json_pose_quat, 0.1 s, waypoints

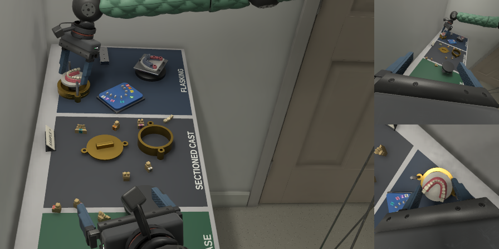R 896 -531 54, 22 27 -94, 77 -63 0, 72. L 784 191 326, 26 -90 -36, -96 -27 -2, 110. Camera 813 713 948, -16 -74 -65, -99 12 11
{"right": {"position": [0.896, -0.531, 0.054], "rotation": [0.075, -0.890, -0.421, -0.157], "gripper": 0.072}, "left": {"position": [0.784, 0.191, 0.326], "rotation": [0.334, 0.653, -0.502, 0.458], "gripper": 0.110}}

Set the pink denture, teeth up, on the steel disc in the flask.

{"right": {"position": [0.896, -0.531, 0.046], "rotation": [0.073, -0.891, -0.420, -0.157], "gripper": 0.068}, "left": {"position": [0.783, 0.191, 0.327], "rotation": [0.334, 0.653, -0.502, 0.459]}}
